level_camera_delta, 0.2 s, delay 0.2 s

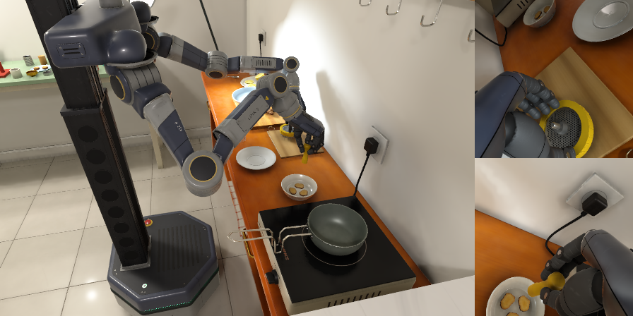R 200 527 772, 0 100 0, 100 0 -7, 5, tips 15 34 124, 24 55 125, 6 54 125, -10 43 56, -22 42 51. L 201 635 1108, 0 100 0, -11 0 99, 52, tips 16 -12 125, 21 -79 126, 4 -79 125, -12 -80 122, -28 -82 109. Base. Camera 688, -1 58 81, 100 2 0

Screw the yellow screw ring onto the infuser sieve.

R500500500500500500495t502511497i498493497m500495498r500499500l501500500 L500495501500436500499t500498500i501499500m500500500r500500500l500500500 B500500500
